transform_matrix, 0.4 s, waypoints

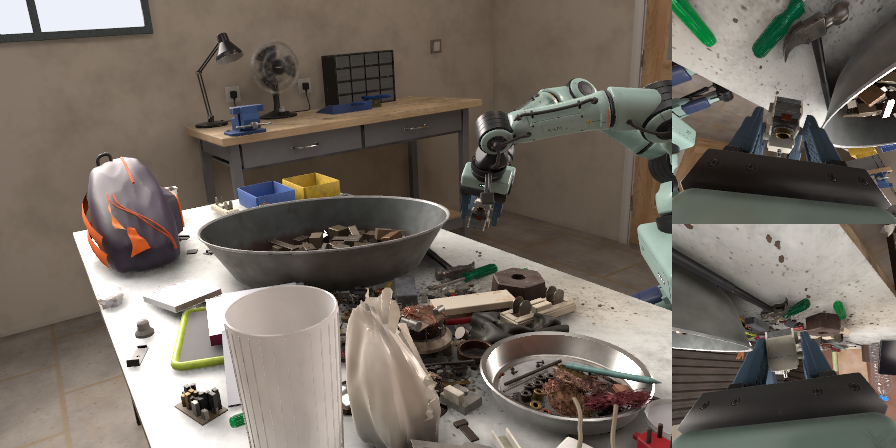R 411 262 116, 19 75 -63, -97 7 -22, 46. L 415 303 122, 15 -47 -87, 97 -9 21, 56. Camera 357 1525 494, 29 -91 -29, -96 -28 -8
right matrix: 0.120 -0.974 0.192 0.411 -0.657 0.067 0.751 0.262 -0.745 -0.216 -0.632 0.116; gripper: 0.046
left matrix: 0.175 0.974 0.147 0.415 0.880 -0.088 -0.466 0.303 -0.441 0.211 -0.872 0.122; gripper: 0.056

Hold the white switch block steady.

right matrix: 0.120 -0.974 0.191 0.411 -0.655 0.067 0.752 0.262 -0.746 -0.215 -0.631 0.117; gripper: 0.036
left matrix: 0.155 0.974 0.166 0.412 0.914 -0.077 -0.399 0.304 -0.376 0.213 -0.902 0.141
